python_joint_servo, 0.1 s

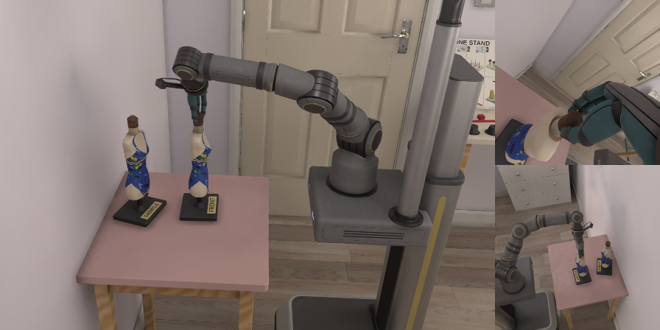R joints 127 -46 107 66 7 95 89, 504 10 1042, 0 0 -100, -19 -98 0, 20, tips 13 22 105, 20 54 105, 5 55 106. Torso joints 484. Base. Camera 343 1286 1627, 1 -87 -50, -100 -3 3
arm.servo_j([2.213, -0.806, 1.869, 1.158, 0.116, 1.659, 1.557])
arm.gripper.move(0.020)
arm.move_thumb(0.013, 0.022, 0.105)
arm.move_index(0.020, 0.054, 0.105)
arm.move_middle(0.005, 0.055, 0.106)
torso.move(0.484)
base.move(0.000, 0.000, 0.000)

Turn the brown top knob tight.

arm.servo_j([2.241, -0.826, 1.874, 1.125, 0.136, 1.704, 1.581])
arm.gripper.move(0.005)
arm.move_thumb(0.013, 0.034, 0.102)
arm.move_index(0.019, 0.048, 0.103)
arm.move_middle(0.005, 0.047, 0.103)
